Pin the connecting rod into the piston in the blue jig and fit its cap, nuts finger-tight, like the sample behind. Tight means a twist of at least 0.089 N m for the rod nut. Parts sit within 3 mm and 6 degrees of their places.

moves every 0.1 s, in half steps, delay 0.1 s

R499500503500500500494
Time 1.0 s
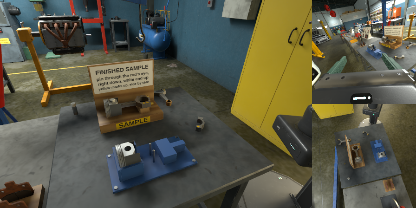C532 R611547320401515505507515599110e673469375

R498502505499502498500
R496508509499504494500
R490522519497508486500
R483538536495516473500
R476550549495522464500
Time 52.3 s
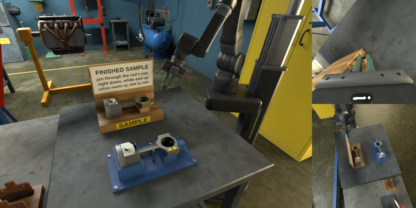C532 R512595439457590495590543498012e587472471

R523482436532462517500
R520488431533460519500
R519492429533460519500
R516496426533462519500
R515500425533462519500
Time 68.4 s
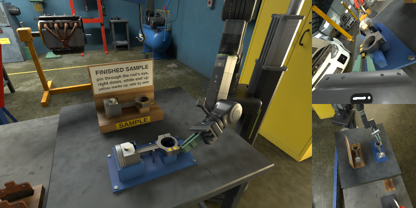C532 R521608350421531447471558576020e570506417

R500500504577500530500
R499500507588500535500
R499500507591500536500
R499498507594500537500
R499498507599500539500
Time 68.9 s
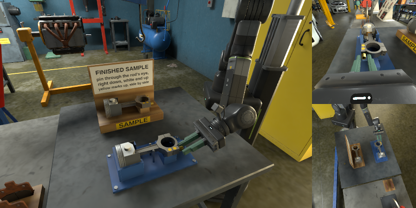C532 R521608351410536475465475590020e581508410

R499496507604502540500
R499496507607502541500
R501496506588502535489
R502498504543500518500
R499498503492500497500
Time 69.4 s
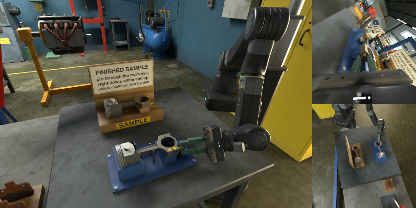C532 R521608352402517498483411542016e587520400

R498500501438500476500
R499502498404500462500
R501502497394500461500
R501500497396500460500
R501500497403500461500
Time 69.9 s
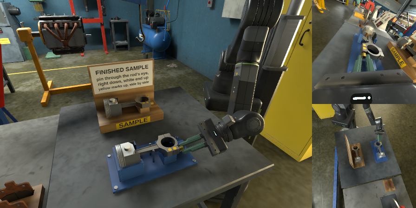C532 R521608351410536475465475590012e582508410

R501498497406500463500
R500498496407500465500
R501496497409500464500
R500496500428500470510
R500498500466500486507
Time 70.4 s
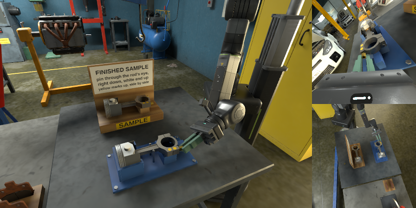C532 R521608350421531446471558576012e570506417

R500500500512500505500
R499500503556500520500
R498500505582500532500
R499498507588500535500
R499500507590500534500
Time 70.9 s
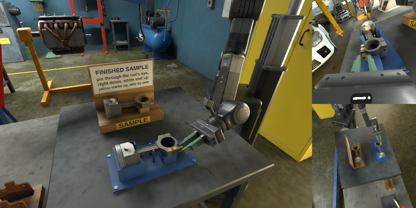C532 R521608351415537463464509593019e577506414

R499498507595500536500
R499498507600500540500
R501496506604500543500
R501496506608502543500
R501496506582502532490
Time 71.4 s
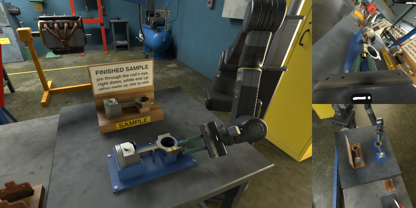C532 R520608352403522494478419555019e586517402

hold
R499498503478500493500
R499502498427500473500
R499502498401500461500
R499502498396500460495
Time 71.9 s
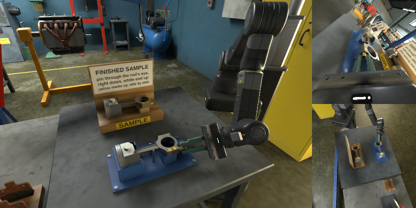C532 R521608352406531487470442575014e585513406

R501500497398500461500
R500498496404500462500
R500498496406500463500
R501498497409500464500
R499496498409500464500
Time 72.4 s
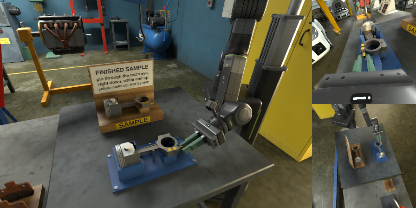C532 R521608350418535454466535587014e574505416

R499498498432500473500
R500498500468500487500
hold
hold
R499498503504500503510
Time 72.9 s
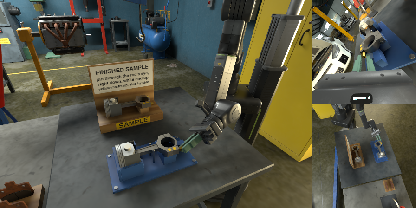C532 R521608350422529444472563572014e569506417

R499498503514500506506
R497498504543500518500
R497500504574500529500
R498500505587500533500
R501500506590500534500
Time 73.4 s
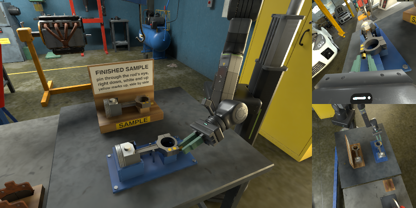C532 R521608351416537461464516592020e576505415

R501498506591500536500
R499498507597500539500
R499498507603502541500
R501496506605502542500
R501496506596500538490
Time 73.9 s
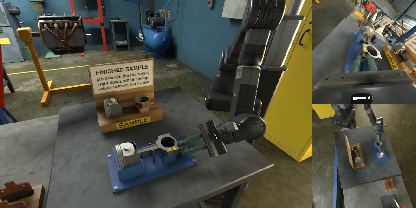C532 R520608352403525493476425562020e586516403

R500498504554500521500
R501498502503502501500
R500500500447500480500
R501502497408500467500
R502502499396500460500
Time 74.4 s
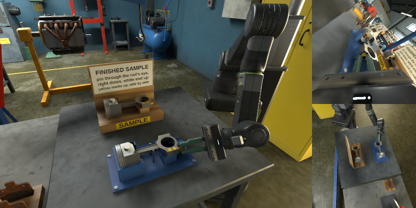C532 R520608352405528489472435571013e585514405

R501500497396500460497
R501500497401500461497
R501500497406500463497
R501498497409500464497
R501498497410500466505
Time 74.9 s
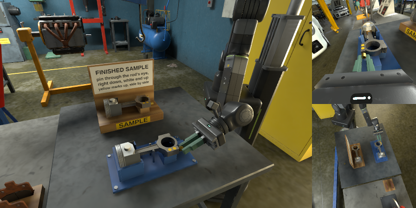C532 R521608350417536457465529589012e575505415

R501498497423500470510
R500498500459500483507
R499498503503500501500
R499500503549500520500
R500500504579500531500
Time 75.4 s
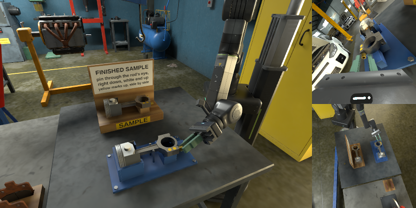C532 R521608350420533450468547582019e572506416

R500500504590500534500
R499498507591500536500
R499498507594500537500
R499498507599502539500
R499498507604502540500
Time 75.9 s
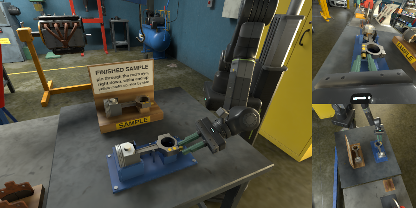C532 R520608351408534482467456584019e583510408

R499496507608500543500
R501496506591500536490
hold
R499498503489500497500
R498500501436500477500
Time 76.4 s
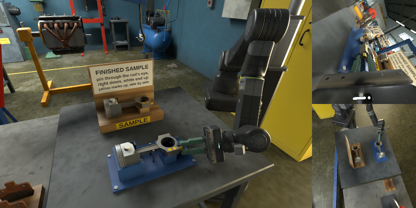C532 R520608352402519497481414547016e586519401

R499502498405500464500
R501502497396500460500
R501500497397500459500
R501498497403500461495
R501498497406500463500
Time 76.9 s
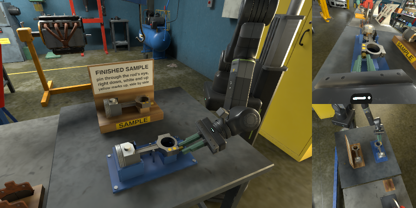C532 R521608351413538468464495593014e579507412

R500498496409500464500
R501498497409500464500
R502496499429500472510
R500498500468500487506
R500498500512500505500
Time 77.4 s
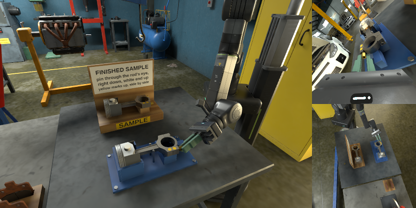C532 R521608350422530445472561574022e569506417

R499500503555500523500
R498500505582500532500
R499500507590500534500
R501498506591500536500
R499498507595500539500
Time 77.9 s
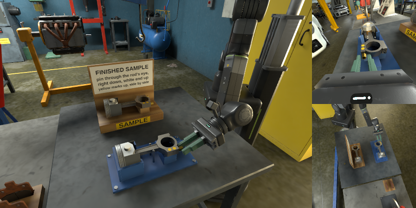C532 R520608351413537469463491593020e579507412

R499498507600502540500
R499496507604502540500
R501496506607502541500
R501496506582500532489
R502498504534500514500
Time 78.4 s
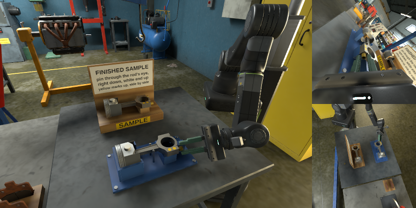C532 R520608352402519497482412544020e586520401

R499498503478500493500
R499502498428500474500
R499502498401500461500
R499502498395500458500
R501502497398500461500
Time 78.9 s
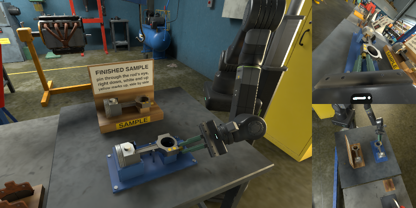C532 R521608351408534480467461586012e583510408

R501500497404500462500
R501500497408500462500
R501500497409500464500
R501498497409500464500
R502498499434500473500
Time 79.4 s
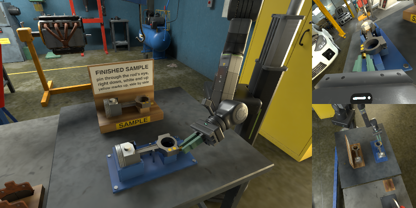C532 R521608350420532448469552580012e571506417

R500498500471500488500
hold
hold
R501500502503500501510
R499500503513500504507
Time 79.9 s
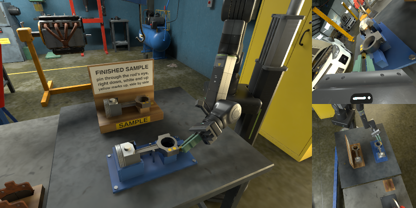C532 R521608350422529445472563573012e569506417

R499500503544500515500
R498502505574500529500
R500500504588498535500
R501500506590500534500
R501498506591500536500
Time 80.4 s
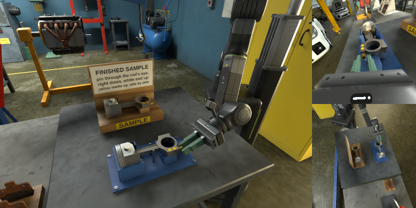C532 R520609351413538467464498593019e579506413

R499496507597500539500
R499496507603502541500
R499496507607502541500
R501496506596502538490
R500496504554500521500
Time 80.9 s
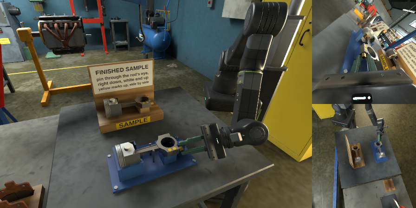C532 R520608352402520497481414548019e586519401

R499498503503500501500
R498500501447500480500
R502502499408500467500
R501502497396500460500
R501500497396500460495
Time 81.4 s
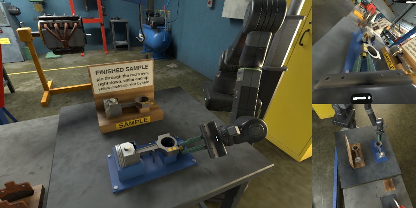C532 R520608351407533483468453582014e584511407

R501500497401500461500
R501498497406500463500
R501498497409500464500
R501496497409500464500
R501496497423500468510
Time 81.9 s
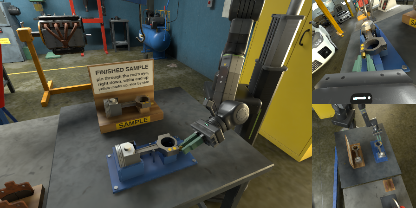C532 R521608350420533451468546583014e572505416

R500498500460500485506
R501498502504500503500
R499500503549500520500
R498500505579500531500
R501498506588500535500
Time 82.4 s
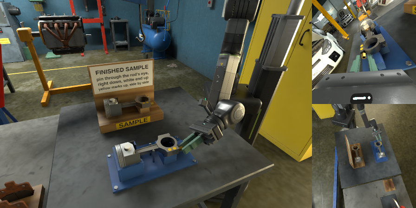C532 R520608350418536456465530589020e574505416

R501498506590500534500
R499500507594500537500
R499498507599502539500
R499496507603502541500
R499496507608500543500
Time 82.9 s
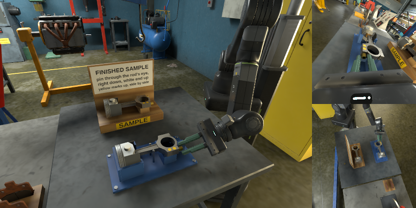C532 R520608352405530488471438573020e585513405

R501496506591500536489
R502498504543502518500
R499500503489502497500
R498502501438500476500
R499502498405500464500
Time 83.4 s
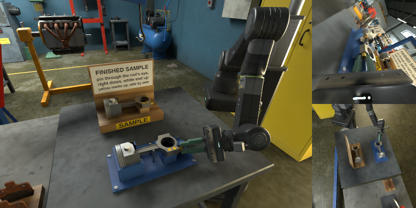C532 R520608352403524493477423559014e586516403

R501502497396500460500
R500502496396500460500
R501502497401500461500
R501500497406500463500
R501500497409500464500
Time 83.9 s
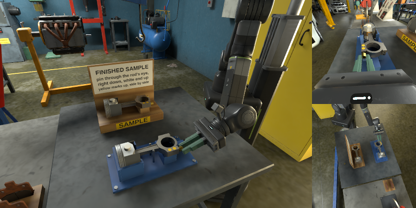C532 R521608351415537462464514592012e577506414

R501498497409500464500
R500498500428500470510
R498500501468500485507
R499500503513500504500
R499502503557500522500
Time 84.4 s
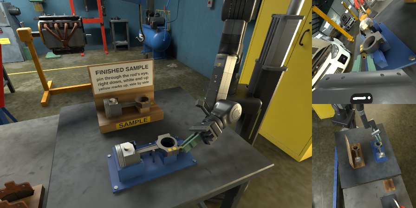C532 R521608350421531447470556577022e570506417

R500500504582500532500
R501498506590500534500
R499498507590500534500
R499498507594500537500
R499498507600500540500
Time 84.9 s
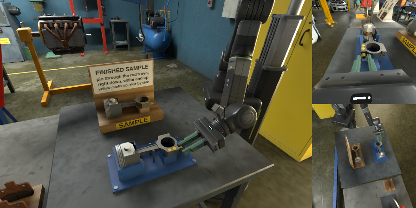C532 R520608351410536476465471589019e582509410

R499496507605502542500
R499496507608502543500
R500496504582502532490
hold
R499498503478500493500
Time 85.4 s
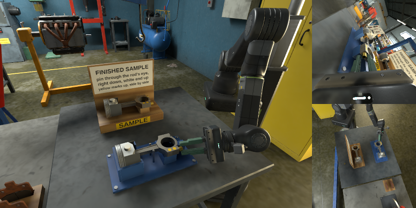C532 R520608352402517498483411541014e587520400

R500502500427498473500
R502502499399500462500
R501500497396502460495
R501500497398500461500
R501498497404500462500
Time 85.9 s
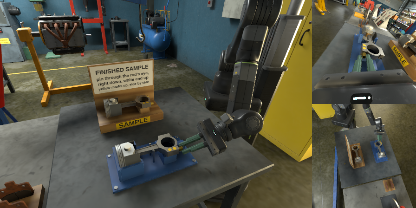C532 R521609351411537473465480591013e581508411

R501498497409500464500
R501498497410500466500
R501496497410500466500
R501496497432500474500
R500498500469500489500
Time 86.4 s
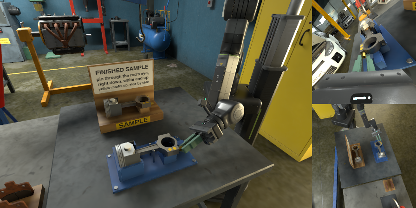C532 R521608350422530445472561574013e570506417

hold
hold
R501498502503500501510
R499498503513500504506
R499500503543500518500
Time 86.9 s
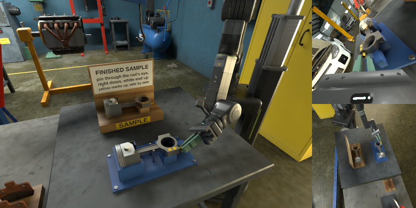C532 R521608350422531446471560575015e570506417

R498500505574500529500
R500498504587500533500
R501498506591500536500
R499498507594500537500
R499498507596500538500
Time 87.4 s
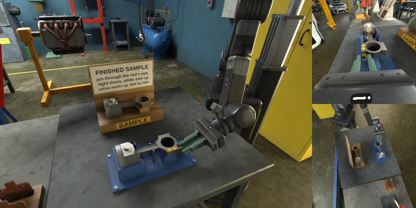C532 R520608351411537474464478591019e581508411

R499498507602500539500
R499496507605502542500
R501494506597502539490
R502496504554500521500
R499498503501500502500
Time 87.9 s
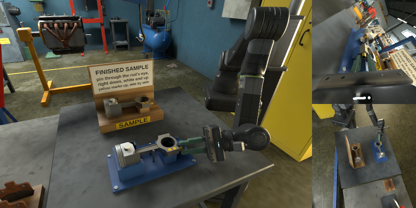C532 R520608352402517498483411542019e587520400

R498500501447500480500
R499502498409500464500
R499502498396500460500
R501502497396500460495
R501500497401500461500
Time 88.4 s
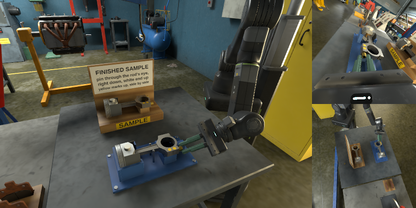C532 R521608351410536476465472590014e582509410

R501498497406500463500
R501498497409500464500
R501498497410500466500
R501498497423500470510
R500498500459500483506
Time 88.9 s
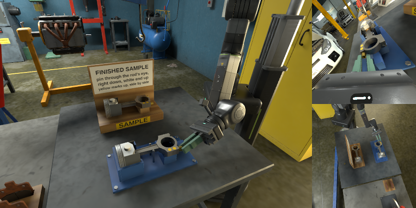C532 R521608350421531446470557576014e570506417

R498498501503500501500
R499500503549500520500
R498500505579500531500
R500500504588500535500
R501498506591500536500
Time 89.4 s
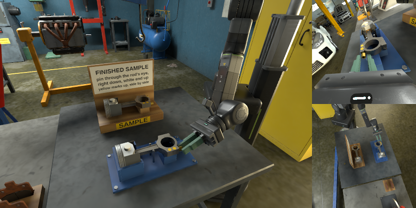C532 R520608351415537462464513592020e577506414

R499498507594500537500
R499498507599500539500
R499498507604502540500
R499496507608502543500
R501496506589500537489
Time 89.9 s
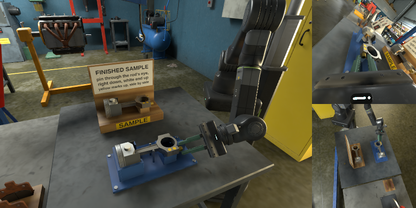C532 R520608352403524494477422558020e586517403

R502496504543500518500
R501498502490500498500
R500500500438500476500
R499502498405500461500
R499502498396500460500
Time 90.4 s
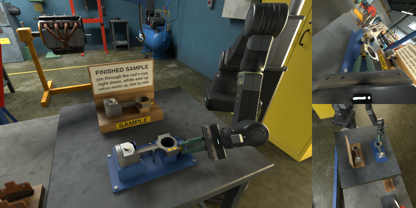C532 R521608352405530488471438573012e585513405

R501500497396500460500
R501500497403500461500
R501498497408500462500
R500498496409502464500
R501496497409502464500
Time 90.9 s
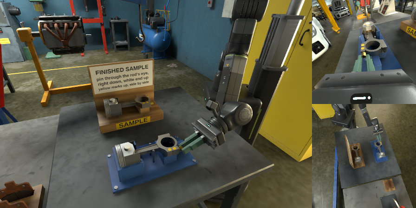C532 R521608350418536456466531589012e574505416

R500496500427500473510
R500498500467498488507
R498500501512500505500
R499500503555500523500
R497498504582500532500
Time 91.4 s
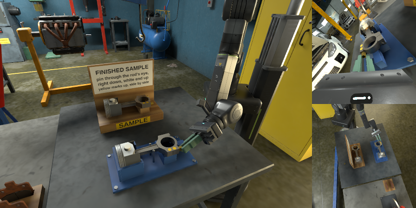C532 R521608350420534451467544584019e572505416

R498498505590500534500
R501500506591500536500
R499500507595500539500
R499498507600502540500
R499496507604502540500
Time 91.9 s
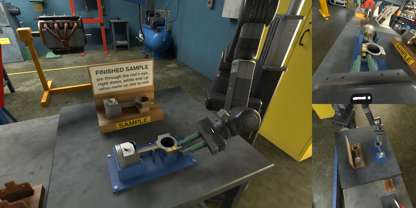C532 R520608351407533483468452582019e583511407

R501496506607500541500
R501496506582500532490
hold
R499498503478500493500
R500500500428500474500
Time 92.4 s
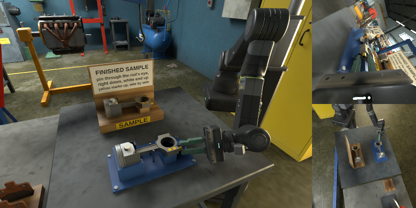C532 R520608352402520496481415549016e586519401

R501502497401500461500
R501502497395500458500
R501500497398500461500
R501500497404500462495
R501498497408500462500
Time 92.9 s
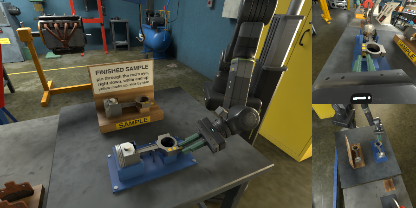C532 R521608351413537466463499593014e579506413

R501498497409500464500
R501496497410502466500
R502498499434500473500
R500498500468500487500
R500498500492500497500
